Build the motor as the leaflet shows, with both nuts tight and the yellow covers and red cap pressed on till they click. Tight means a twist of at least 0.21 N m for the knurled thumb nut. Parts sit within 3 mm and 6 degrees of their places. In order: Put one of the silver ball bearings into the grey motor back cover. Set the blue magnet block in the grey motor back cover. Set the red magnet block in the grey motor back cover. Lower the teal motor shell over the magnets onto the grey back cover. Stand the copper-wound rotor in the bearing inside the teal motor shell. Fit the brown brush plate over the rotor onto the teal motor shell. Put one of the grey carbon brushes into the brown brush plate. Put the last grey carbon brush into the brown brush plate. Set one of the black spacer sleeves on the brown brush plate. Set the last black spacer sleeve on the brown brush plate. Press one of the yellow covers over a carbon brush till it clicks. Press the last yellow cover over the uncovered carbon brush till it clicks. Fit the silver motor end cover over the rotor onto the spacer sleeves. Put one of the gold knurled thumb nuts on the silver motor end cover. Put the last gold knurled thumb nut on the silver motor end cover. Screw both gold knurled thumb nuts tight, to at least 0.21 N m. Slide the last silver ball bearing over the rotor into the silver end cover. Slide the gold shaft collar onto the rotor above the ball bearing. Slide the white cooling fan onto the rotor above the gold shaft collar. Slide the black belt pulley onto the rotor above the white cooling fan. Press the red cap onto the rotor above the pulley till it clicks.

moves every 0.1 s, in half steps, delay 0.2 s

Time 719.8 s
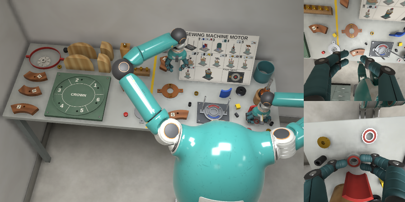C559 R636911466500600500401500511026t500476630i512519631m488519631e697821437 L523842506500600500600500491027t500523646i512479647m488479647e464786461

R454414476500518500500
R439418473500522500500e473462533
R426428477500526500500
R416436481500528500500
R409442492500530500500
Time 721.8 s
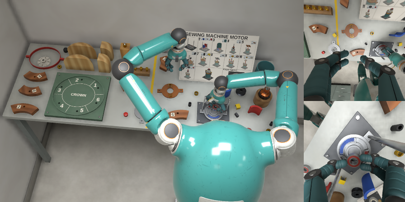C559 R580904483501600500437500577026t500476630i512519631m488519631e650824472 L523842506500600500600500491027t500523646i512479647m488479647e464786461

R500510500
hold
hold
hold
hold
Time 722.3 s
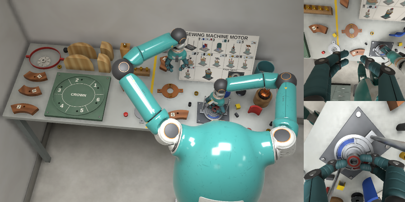C559 R580907483501600501437500577026t500476630i512519631m488519631e650826472 L523842506500600500600500491027t500523646i512479647m488479647e464786461

R496504498494500501500
R494510497486500503500
R496512498487500507500
R498510500493500509500
R500506500496500504500
R500504500
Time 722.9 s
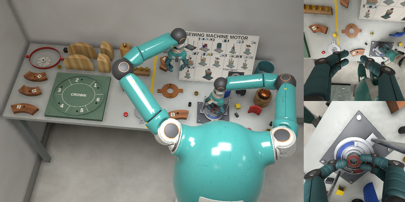C559 R579909482497600493437504577026t500476630i512519631m488519631e650828471 L523842506500600500600500491027t500523646i512479647m488479647e464787461

hold
R502502502
Rt500507496
R504502502
R502502502502500498500
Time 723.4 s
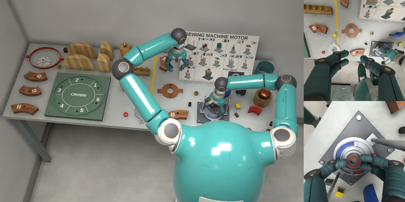C559 R580910482496600492436504577026t500476631i512519630m488519630e651829471 L523842506500600500600500491027t500523646i512479647m488479647e464787461

R500504502504500496500
R500502500507500491500
R500502500509500491500
R498502500507500491500
R498502500
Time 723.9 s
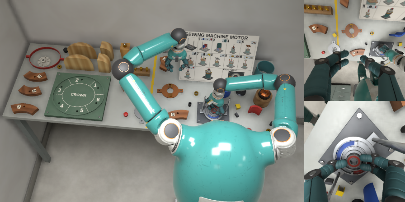C559 R580910482500600496437504577026t500476630i512519631m488519631e649829471 L523842506500600500600500491027t500523646i512479647m488479647e464787461

R500502500502500498500
hold
hold
Rt500505497i500497499m500496499
Rt500502499i500499500m500499500
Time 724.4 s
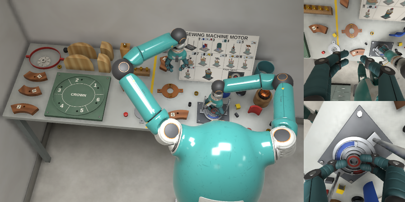C559 R580911482504600498437504577026t500476630i512519631m488519631e647828472 L523842506500600500600500491027t500523646i512479647m488479647e464786461

Rt500499500i500501500m500501500
Rt500497500i500502500m500502500
Rt500496500i500504500m500504500
Rt500494500i500508500m500508500
R498490500t500496500
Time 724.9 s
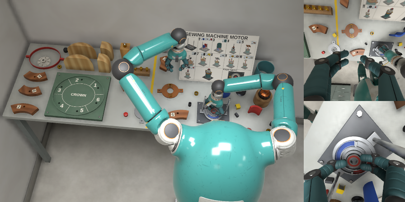C559 R580911482504600498437504577029t500475630i512520631m488521631e647828472 L523842506500600500600500491027t500523646i512479647m488479647e464786461

R500476500t500498500
R500454500
R500434500 L504502500500502500500
R502416500e510444499 L518510500500508500500
R508404499e514436495 L536520503500514500500
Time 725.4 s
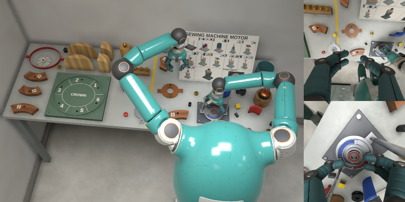C559 R580904482504600498437504577041t500470630i512528631m488528631e648825472 L523842506500600500600500491027t500523646i512479647m488479647e464787461

R516398501e523438490 L561534505500526500500
R526400504e531442483 L579544505502536500500
R541410504e540450478 L587552504500544500500
R551412507e550454473 L591550506500548500500
R565422508e559460467 L591554506500550498500
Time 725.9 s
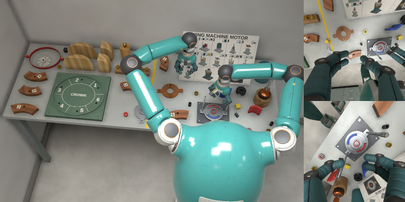C559 R584878483504600499437503577041t500470630i512528631m488528631e653809470 L538850507500600500595500469027t500523646i512479647m488479647e472789468

R573430509500500502500e565464460 L589552506500552498500
R581438511 L591550506502554498500
R587450510 L589556504502552500500
R593454512500500500500 L591552506502552500500
R595462511500500502500 L589554506500552500500
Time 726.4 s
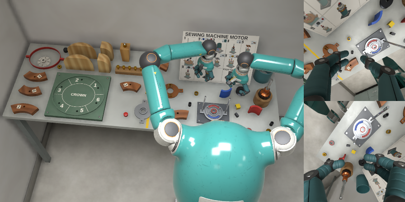C559 R606857485502600499437502577041t500470630i512528631m488528631e673798457 L565866508500600500565500424027t500523646i512479647m488479647e497799481

R598468513 L587554504500550500500
R596470513 L587556504502548498500
R598474513500500500500e547490442 L585558506502544498500
R600478513 L579560505500538500500
R602480513502500500500 L562554502500530500500
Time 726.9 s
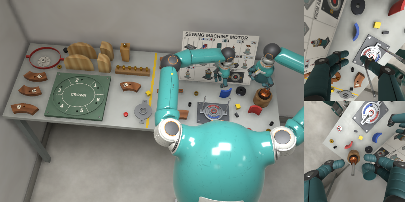C559 R632848488501600499436501577041t500470630i512528631m488528631e689796441 L589881510500600500525500403027t500523646i512479647m488479647e520811485

R599484511 L542550502502520498500
R589486512500500500500 L520540504502510498500
R579488511500500500500 L506532501
R559492509 L500518500
R537496505
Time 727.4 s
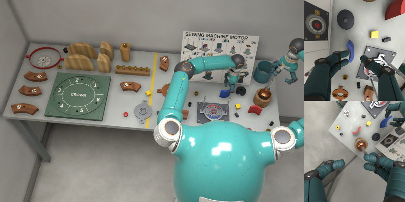C559 R656844491500600500436500577041t500470630i512528631m488528631e696797431 L599893511500600500508500400027t500523646i512479647m488479647e532819483

R518498502
L498500500
hold
hold
hold
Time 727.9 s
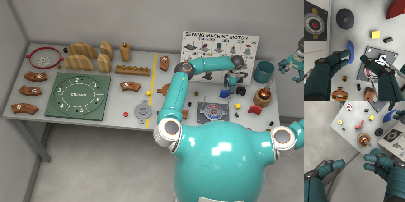C559 R664843492500600500436500577041t500470630i512528631m488528631e698797427 L599895510500600500508500400027t500523646i512479647m488479647e532820483

hold
Rt500496505i500506505m500505505
Rt500485513i500520514m500519514
Rt500466516i500535516m500535516
Rt500466511i500538509m500538509
Rt500471502m500526502
Ri500512499m500513499
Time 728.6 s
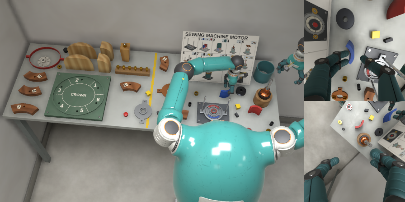C559 R663843492500600500436500577091t500447646i512555647m488555647e698797428 L599895510500600500509500400027t500523646i512479647m488479647e532820483

Ri500504500
Rm500501500
Rt500499500 L500502500500498500500
L500506502500494500500
L500510502500488502500
L500514504502480502500
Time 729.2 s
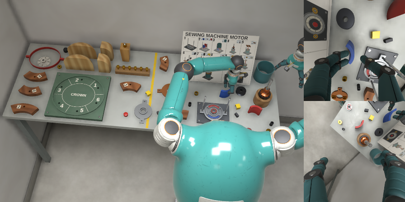C559 R663843492500600500436500577126t500425645i512574647m488574647e698797428 L599895511500600500511500401027t500523646i512479647m488479647e532821483

L500518504502478502500
L498530502500486500500
L498540500
L500540500
L502532500
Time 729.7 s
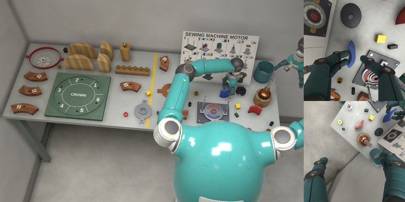C559 R663843492500600500436500577126t500425645i512574647m488574647e698797428 L599902511499600500524501403027t500523646i512479647m488479647e533824483

L500520500
hold
hold
hold
Lt500494500i500505500m500505500
hold
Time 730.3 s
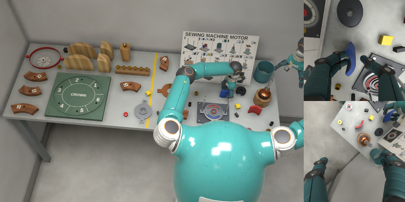C559 R663843492500600500436500577126t500425645i512574647m488574647e698797428 L599907511499600501524501403027t500523646i512479647m488479647e534827482

Lt500494500i500505500m500505500
Lt500494500i500505500m500505500
Lt500494500i500505500m500505500
Lt500494500i500506500m500506500
Lt500494500i500503500m500503500
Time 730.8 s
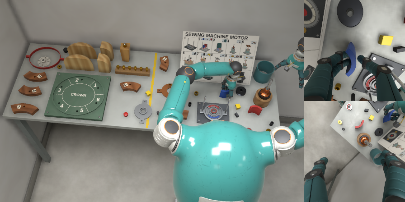C559 R663843492500600500436500577126t500425645i512574647m488574647e698797428 L599907511499600501524501403012t500514646i512485647m488485647e534827482

Lt500488494i500509496m500509496
Lt500477487i500519491m500519491
Lt500469479i500526486m500526486
hold
Li500526487m500527486
